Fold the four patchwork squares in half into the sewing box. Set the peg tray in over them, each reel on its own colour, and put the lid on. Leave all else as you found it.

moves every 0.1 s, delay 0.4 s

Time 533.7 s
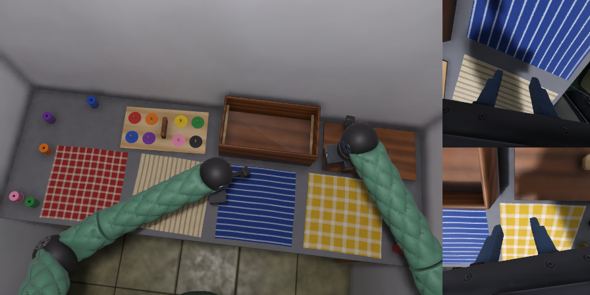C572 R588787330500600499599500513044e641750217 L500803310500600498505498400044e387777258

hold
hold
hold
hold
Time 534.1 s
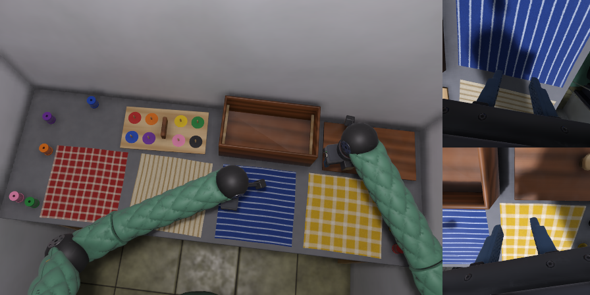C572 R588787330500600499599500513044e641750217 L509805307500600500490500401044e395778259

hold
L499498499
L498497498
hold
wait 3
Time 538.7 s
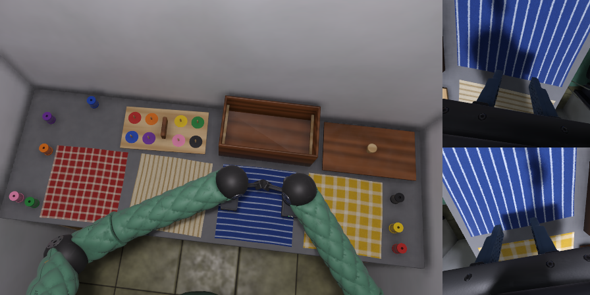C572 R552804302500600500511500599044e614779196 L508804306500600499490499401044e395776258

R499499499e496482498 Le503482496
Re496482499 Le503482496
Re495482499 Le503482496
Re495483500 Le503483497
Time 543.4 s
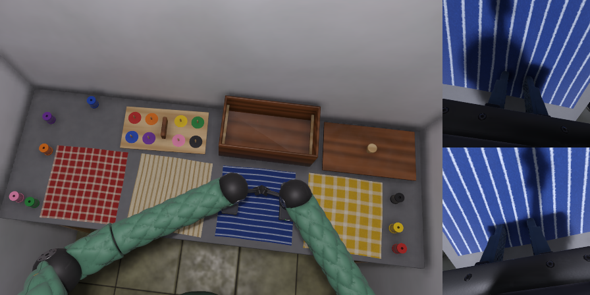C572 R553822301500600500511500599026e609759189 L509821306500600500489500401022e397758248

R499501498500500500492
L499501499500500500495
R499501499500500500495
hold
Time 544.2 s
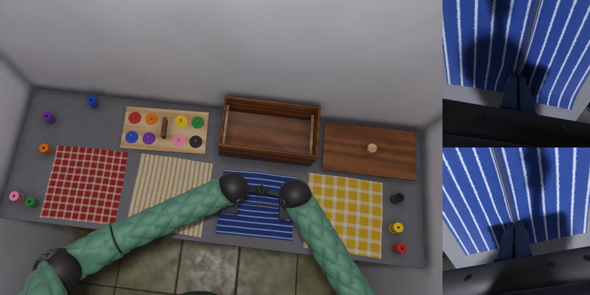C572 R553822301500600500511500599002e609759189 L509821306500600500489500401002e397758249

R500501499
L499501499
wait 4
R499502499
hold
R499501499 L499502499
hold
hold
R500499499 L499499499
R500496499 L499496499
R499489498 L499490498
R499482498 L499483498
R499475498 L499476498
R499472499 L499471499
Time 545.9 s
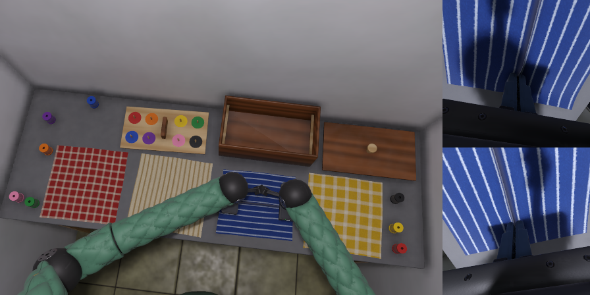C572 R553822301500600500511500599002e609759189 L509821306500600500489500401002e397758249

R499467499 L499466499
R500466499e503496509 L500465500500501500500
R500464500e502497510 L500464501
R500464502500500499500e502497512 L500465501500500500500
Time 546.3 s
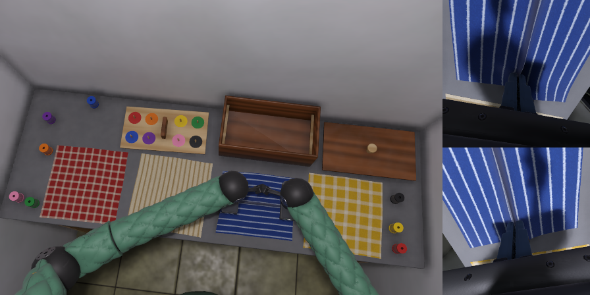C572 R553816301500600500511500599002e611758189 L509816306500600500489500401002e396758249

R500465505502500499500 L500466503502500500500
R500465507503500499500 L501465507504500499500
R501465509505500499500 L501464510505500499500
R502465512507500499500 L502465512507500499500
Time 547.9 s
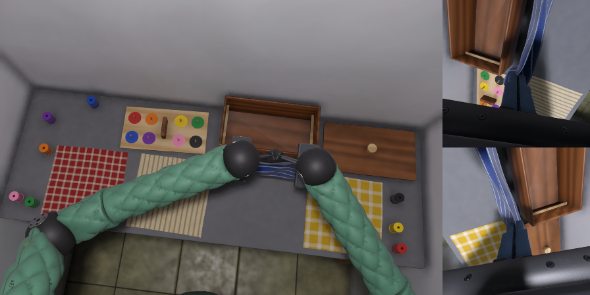C572 R557766324504596529511471595002e618750205 L514766329503596529488529405002e398742270

R500498503 L500498502
hold
hold
R499498499
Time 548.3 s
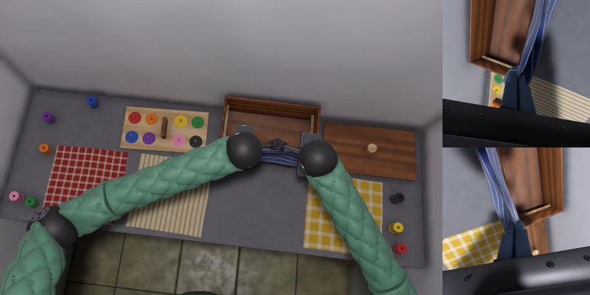C572 R559765333504593536511464593002e616750208 L516765338504593536489537408002e399739272

hold
hold
hold
hold
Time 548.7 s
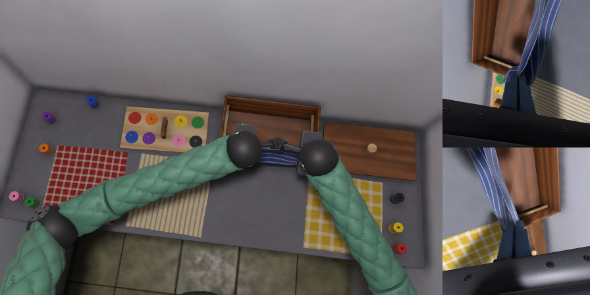C572 R559765334504593537511462592002e617750208 L516765339504593537489537408002e399739272

hold
hold
hold
hold
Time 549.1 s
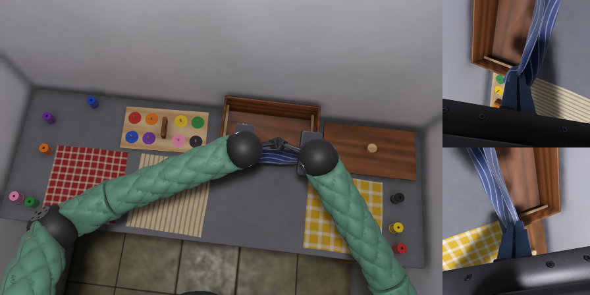C572 R559765334504593537511462592002e617750208 L516765339504593537489537408002e399739272

R499498501 L499498501501500500500
R500498503501500499500 L499497503502500499500
R500497507502500499500 L500497508502500499500
R501496511503500499500 L500497512503500500500
R501495517504500500500 L501495517504500500500
R502495521505500500500 L502494521505500499500
R502495525506500499500 L503495525506500498500
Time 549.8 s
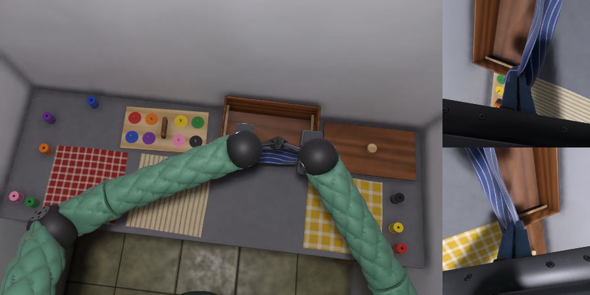C572 R559765335505593538510462592002e616750209 L516765340504592538489538408002e399739273

R503495528506501499500 L503496528507501499500
R503498529507501499500 L503498530508501499500
R503501530508500499500e489503514 L503500531508500499500
R503504529509500499500e488505512 L503504530508500498500
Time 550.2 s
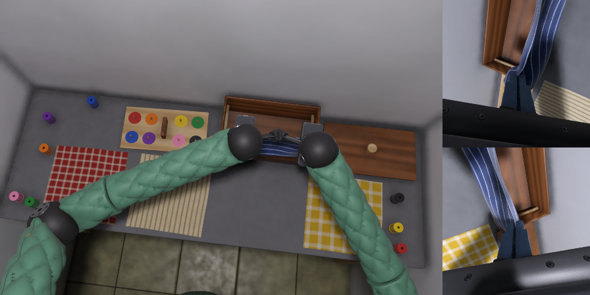C572 R560764342505591542510458590002e615750213 L517764347505590543489543410002e400737275

R503506528509500499500e488504511 L503506529509500498500
R503508527510500498500e489504509 L502509527510500499500
R504511527510500498500e488504508 L502511526510500499500
R503516524509500499500e488506507 L502516523509500498500
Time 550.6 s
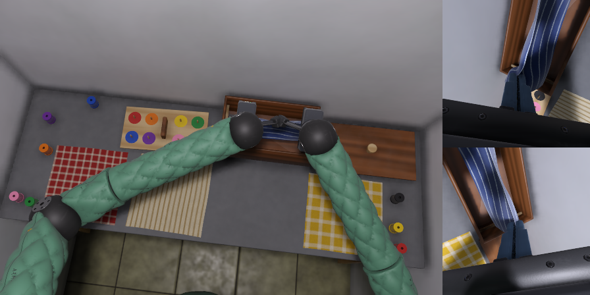C572 R562764355506586550510449586002e613750218 L519764360506586551489552415002e402734278

R502519521508500499500e487507506 L502519521508500498500
R501523515506500499500 L501522515506500499500
R500525509505500499500 L501524510504500500500
R499524504 L500525505503500500500
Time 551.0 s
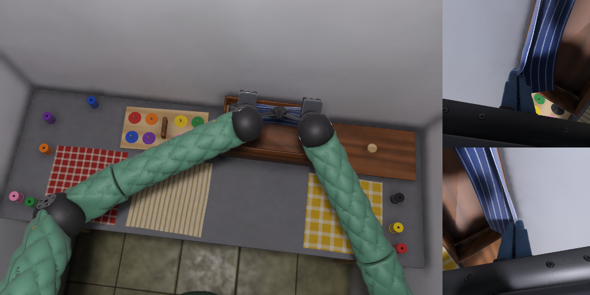C572 R564768367508579561509438578002e609752220 L520768373507578562490562422002e404733279

R499521502502500500500 L499522502
R500516501502500500500 L499516500502500499500
R500514500 L499513500
R499508500501500499500 L500509500
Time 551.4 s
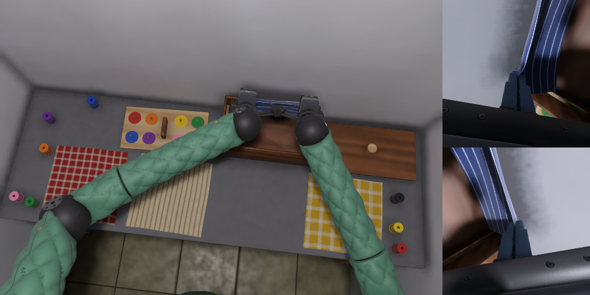C572 R564778375509573568509432573002e605754220 L521778380508573568491569428002e408735277

R499504499501500499500 L500504500501500500500
R499501499 L499501499
hold
hold
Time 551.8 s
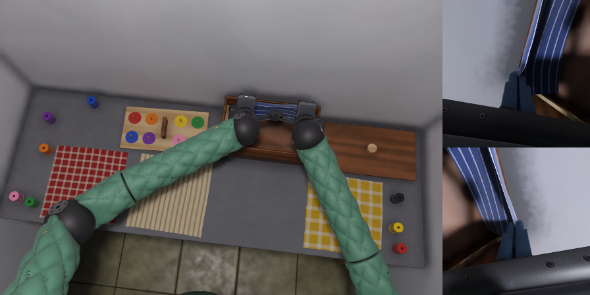C572 R565786376509571569509430571002e603756219 L521786381509571570492571430002e409738275

hold
hold
hold
hold
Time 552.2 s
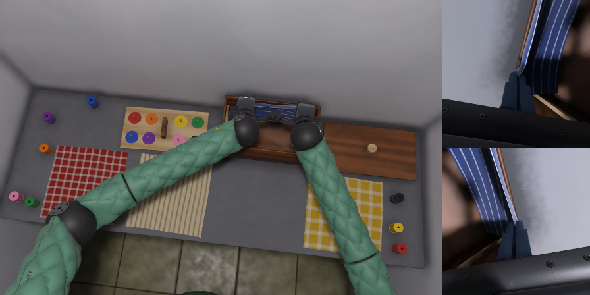C572 R565788376509571570508429570002e603757218 L521788381509570571492571430002e410738275

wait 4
R499500499 L499499499
R499501498 L499501498
R499504497500500501500 L499504497
R499506497 L499507497499500500500
R498509496499500500500 L499510496
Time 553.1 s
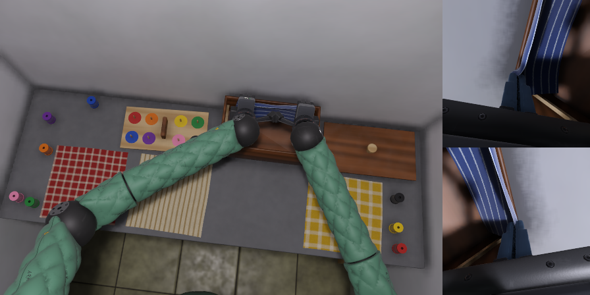C572 R565788376509571570508430570002e603757218 L521788381509570570492571430002e410738275

R498511494499500500500 L499511493498500500500
R497510490497500501500 L498510490497500500500
R497508487496500501500 L497507487496500501500
R497505486495500501500 L497506485495500501500
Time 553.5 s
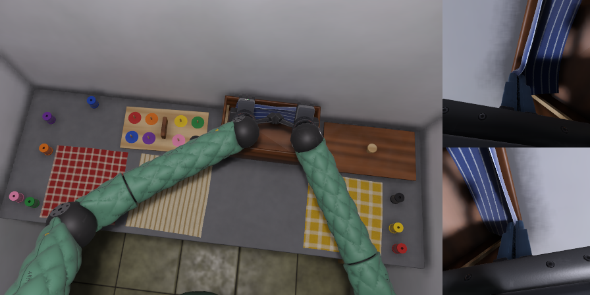C572 R565790376508571570509430571002e602757218 L521790381509571570492571430002e410739274

R497504485494500500500 L497505485494500501500
R498503487494500500500 L498503488494500500500e503497502
R499503489495500501500e497500504 L498503489495500500500
R499502490495500501500 L498502490495500501500
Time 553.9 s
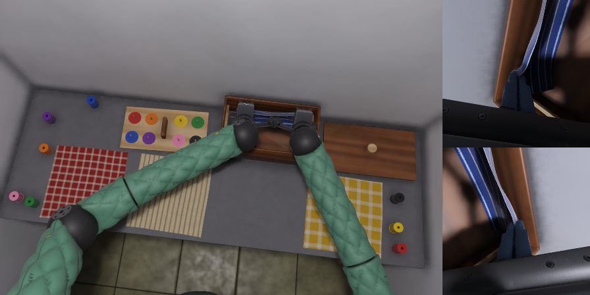C572 R564795372508574567509433573002e602758216 L521795377508574567491567427002e410740272

R498502490494500501500 L498503489494500501500
R498502490494500500500 L498502491494500501500
R498503491494500500500 L498503490494500501500
R498503491494500501500 L498503491494500500500
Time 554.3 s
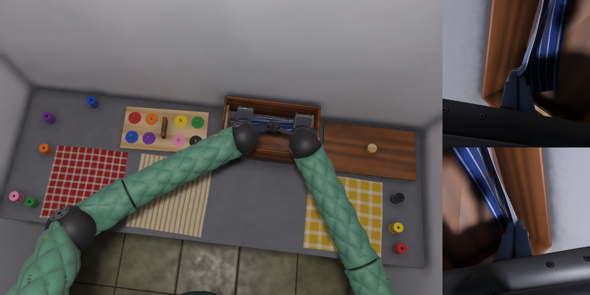C572 R563797367507579561510439579002e604757215 L520797372508579561491561421002e409741272

R498503491494500501500 L498503491495500500500
R498503492495500501500 L498503492495500501500
R498503492495500501500 L498503491494500501500
R499503492494500500500 L498503492494500501500
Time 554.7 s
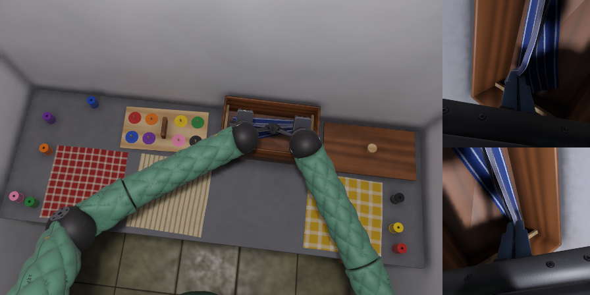C572 R563799363507584554510446583002e604757215 L520799369506584554490554416002e409741272

R498503492494500500500 L498503493494500501500
R498503493494500501500 L498503493494500501500
R498503494494500501500 L499503493494500500500
R498503494495500501500 L499504493495500500500
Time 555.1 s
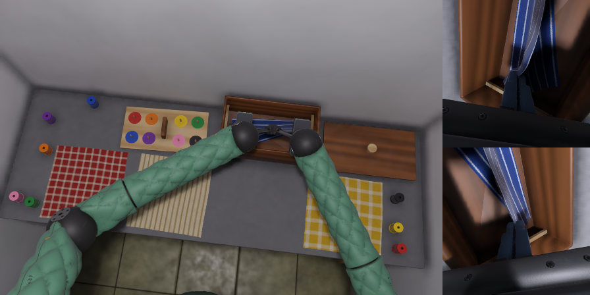C572 R562801360505588547511453587002e604756216 L519801365506588547490547412002e410741272

R498503493495500501500 L498504494495500501500
R499504493494500501500 L498503494495500501500
R499504494494500500500 L498503494494500501500
R498504494494499500500 L498504494494500501500
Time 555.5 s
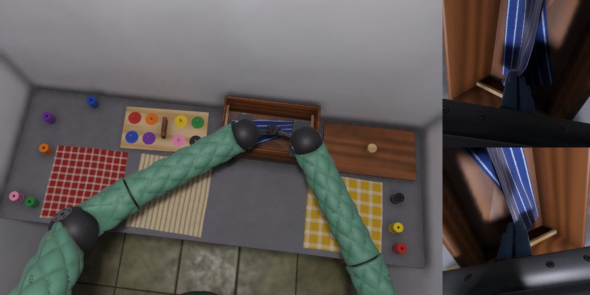C572 R562804357504592539512461591002e604756217 L519803363505592539489539409002e411741272

R498503494494499501500 L498504495494500500500
R499503495494500501500 L499503495494500500500
R499503495494500501500 L499503495494500501500
R499503496495500500500 L499503495495500501500
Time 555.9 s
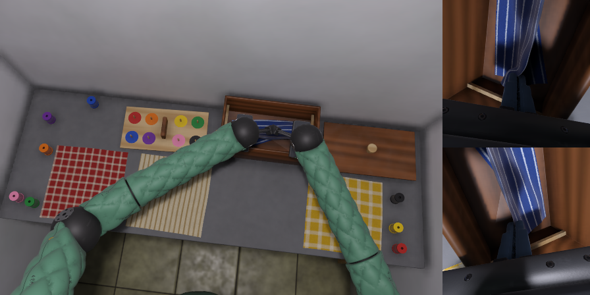C572 R562806355504595531512468594002e604755219 L519806360504595532489532406002e412741272

R499503496495500500500 L499503495495500501500
R498503496495500500500 L498503495495500500500
R499502496496500501500 L498502496496500500500
R499500497
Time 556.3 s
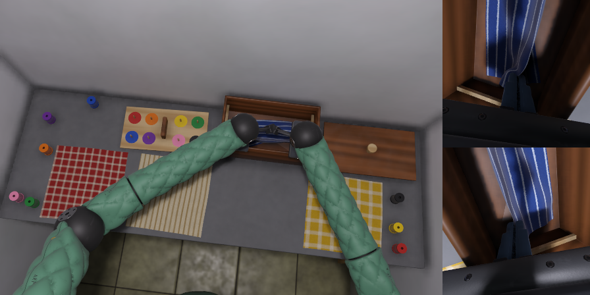C572 R561808353502597523512477597002e603755221 L519808359503597523488523403002e414741272

R499499498499500500500 L499499498499500500500
hold
hold
hold
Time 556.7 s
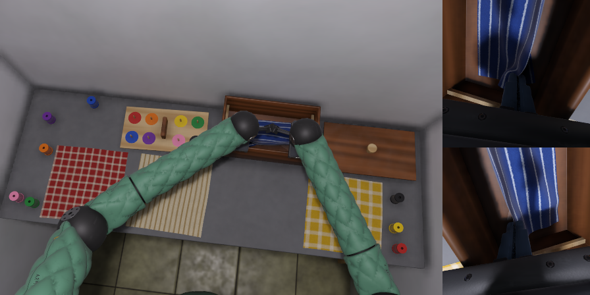C572 R561810352502599516512483598002e602755223 L518810357502599517488517402002e416741272

hold
R499496499 L500496499
R499492499 L500493499
R500487499 L499488499
R500483499 L499483499
R500478499 L499478499
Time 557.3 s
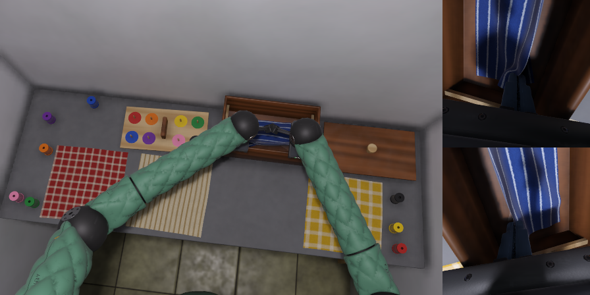C572 R561810352501599516512484598002e602755223 L518810357502599516488516402002e416741272

R499472499501501500500e500498507 L499473499
R499468498e500497507 L499469498501500500500
R499466497501500499500e502495507 L499466497
R499464496502500499500 L499464495502500500500
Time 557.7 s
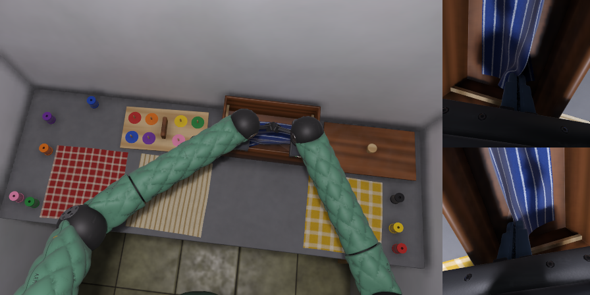C572 R561806352501599516512484598002e603754224 L518806357502599516488516402002e415740273

R498465494503500499500 L499464494503500500500
R499466492503500500500 L498466492504500500500
R499464491504500500500 L498465492504500500500
R498465490504500499500 L498465490504500500500e494492507
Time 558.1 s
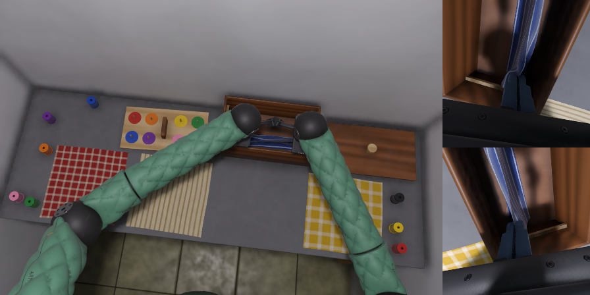C572 R561794351502598517512483598002e606752224 L518794357502599517488517402002e412738275

R497467488504500499500 L498467488503500499500
R497471483503500500500 L497471483503500499500
R496476477503500500500e506500489 L496476476503500500500
R495483470502500499500e505502483 L496482470503500500500
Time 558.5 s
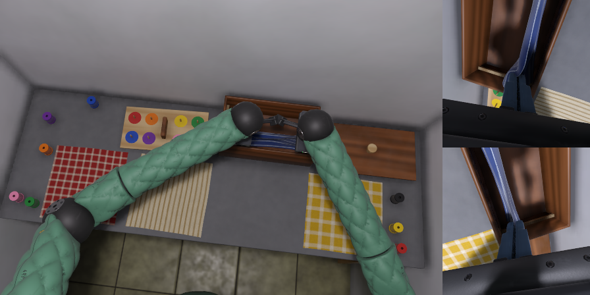C572 R561779349502597522512478597002e610750223 L518780354502597522488523403002e408736276

R495489467502500499500e506502480 L495489467502500500500
R495498467 L494499467
R495507470501500500500 L495507470500500500500
R496518479499500500500 L497518479499500500500
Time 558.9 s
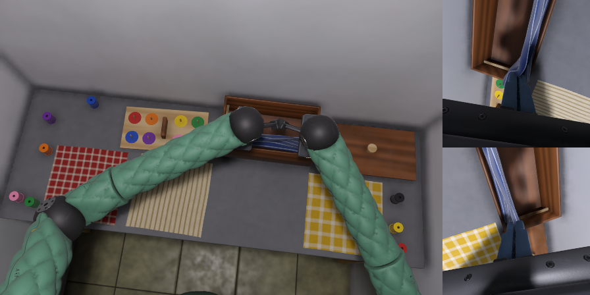C572 R560768342503596527512472595002e614749218 L517768347503596527488528405002e403735277

R498528489497500500500 L498528490498500500500
R499531502496500501500 L499531502496500500500
R500529512497500501500 L500529512496500500500
R502521521497500500500e486506518 L502521520497500500500
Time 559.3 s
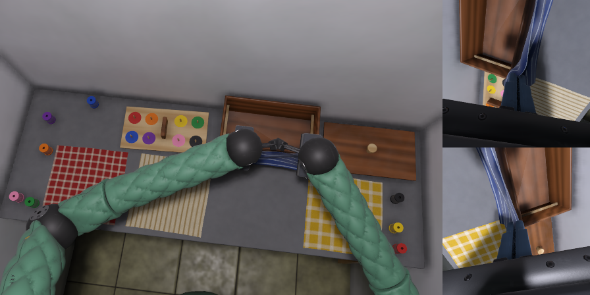C572 R559766329504595530512470595002e618750208 L516767334503596529488530405002e399739272

R503514525498500500500 L502515525498500500500
R503509527498500500500 L503509527498500500500
R502506525498500500500 L502506525498500500500
R502504520 L502504521
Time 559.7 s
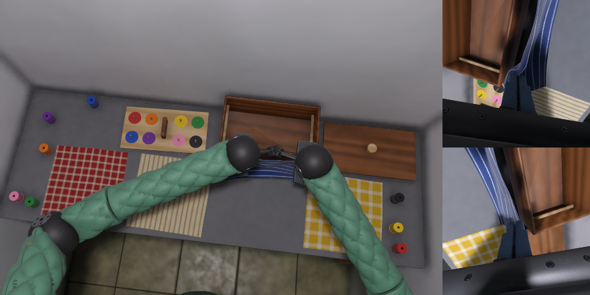C572 R559779329503597525512475596002e616751206 L516779334503597525488525404002e399742269

R502502515499500500500 L501503516499500500500
R501500510 L501500510
R500500506 L500499505
L499499501
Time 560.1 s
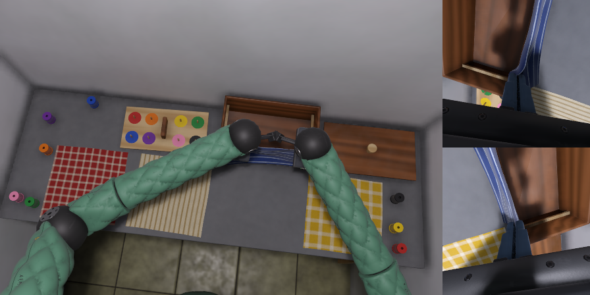C572 R560785340503598521512478597002e611752215 L517785345503598521488521403002e405740273

L499499500
hold
hold
hold
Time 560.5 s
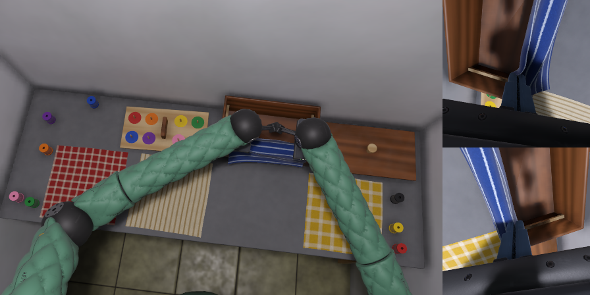C572 R561786345503598520512479597002e610752219 L518786351503598520488520403002e407738274

hold
hold
hold
R499499500 L499499500
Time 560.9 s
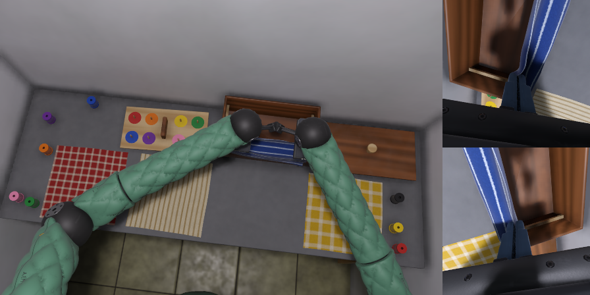C572 R561786346503598521512479597002e609752219 L518786351503598520488521403002e408738274

R499501502 L499501502
R500504505499500500500 L499504504
R500507508 L500507507499500500500
R500510510499500500500 L501510510
R501512512499500500500 L501511512499500500500
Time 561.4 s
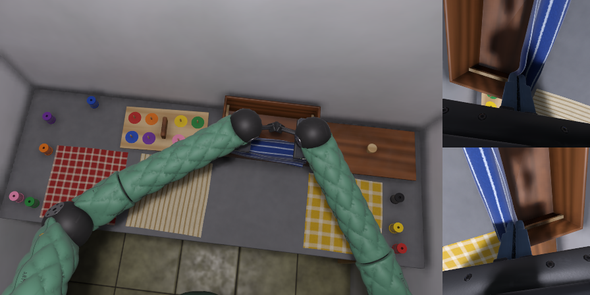C572 R561786346503598521512479597002e609752220 L518787351502598520488521403002e408738274

R502512513499500500500 L500512512499500500500
R501512513499500500500 L500513512499500500500
R500513511499500500500 L501514512499500500500
R500514511499500500500 L501514511499500500500
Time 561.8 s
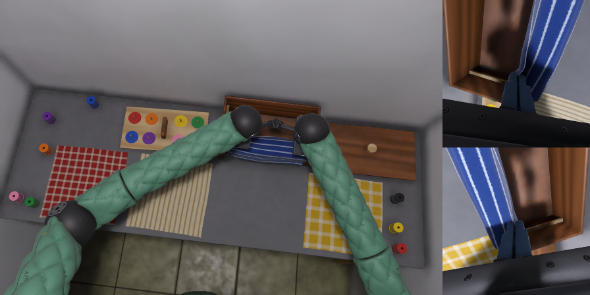C572 R561790349502598519512481597002e607752222 L518790355502598519488519403002e410738275

R501515511499500500500 L501514511499500500500
R501515510498500500500e485502515 L500515510498500500500
R501516509 L500515509
R500516509499500500500 L500515509499500500500
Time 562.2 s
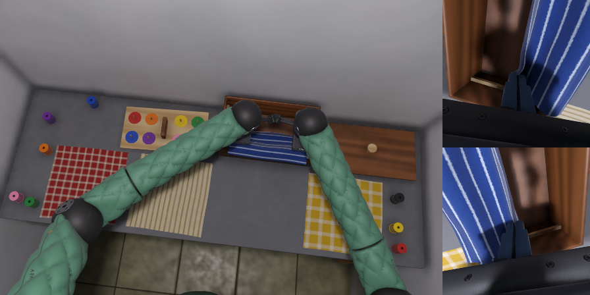C572 R562796355502598517512483598002e605752227 L519796360502598517488517402002e415737276

R500515509501500500500 L500515509501500500500
R500516509503500500500 L501516509502500500500
R501517509504500499500 L500516509504500500500
R501515508506500499500 L500515508506500499500
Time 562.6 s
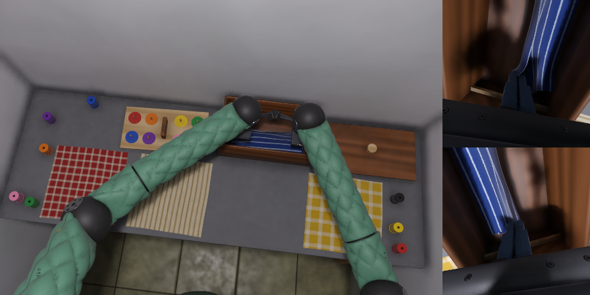C572 R563804360502599515512485598002e600753231 L519804365502599515488515402002e420736277

R500511507507500499500 L500512507507500499500
R499508506507500499500 L500508506507500499500
R499504506507500499500 L500503505507500499500
R500502504506500499500 L500502504506500499500
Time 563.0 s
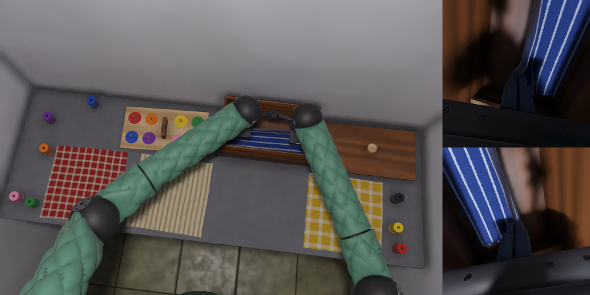C572 R563811364502598517512482598002e598753233 L520811369502599517488517402002e424735277

R500501502 L500501502504500499500
R500500501502500500500 L499501501
L498500500501500500500
L499498499
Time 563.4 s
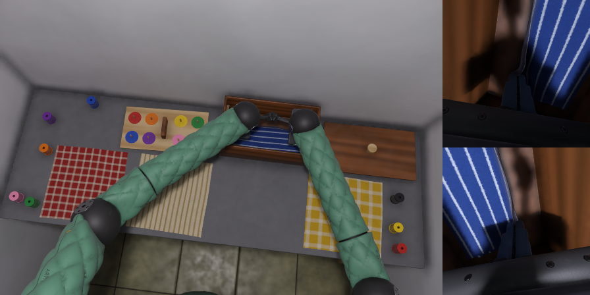C572 R563816368503596527512473596002e597755231 L520816373503596527488527404002e425737276

hold
hold
R499498499500500500512 L499498499500500500512
hold
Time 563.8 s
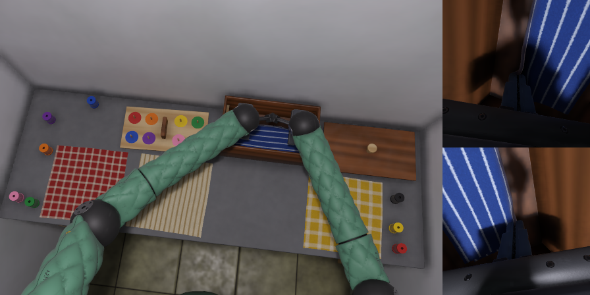C572 R563817369503595531512469594002e597755230 L520817374503595530489531405002e424737275

hold
hold
hold
R499498499501500499500 L499498499
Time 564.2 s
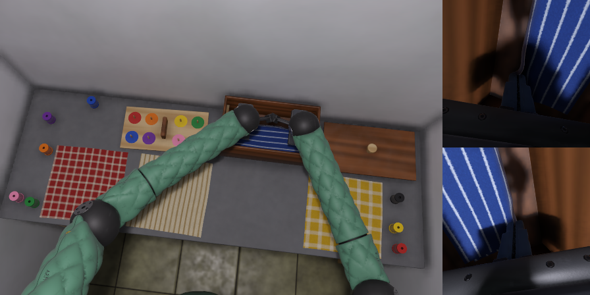C572 R563817369503595530512469594002e597755230 L520817374503595531489531406003e424737275

R499498500 L499498500501500499500
R500498502502500500500 L499498502503500499500
R500497504503500500500 L500498504504500499500
R500498504504500499500 L500497505504500499500
R500498505504500499500 L500497504503500500500
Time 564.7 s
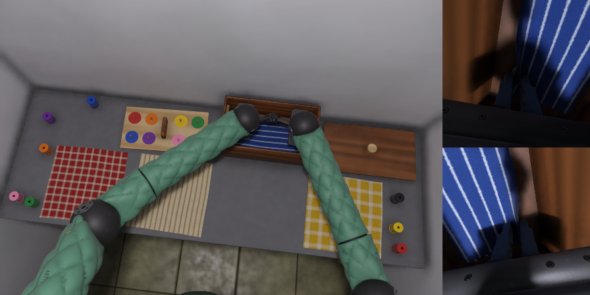C572 R563817369504595531512469594014e597755230 L520817374503595530489531406014e424737275

R500497504504500499500 L500497504504500500500
R500496504504500499500 L500497504504501499500
R500495503503500500500 L499495503503501499500
R500493502502500500500 L499492502
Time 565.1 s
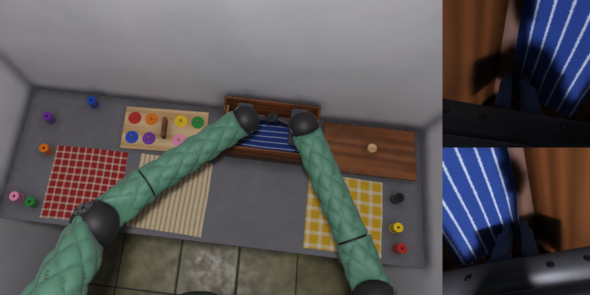C572 R564816370504594534511465593014e597755229 L521816376504594535489535407014e424738275

R500487501 L500487501
R499482499499500500500 L499483499
R499477498 L499478497499500500500
R498475497498500500500 L499475497498500500500e502490509
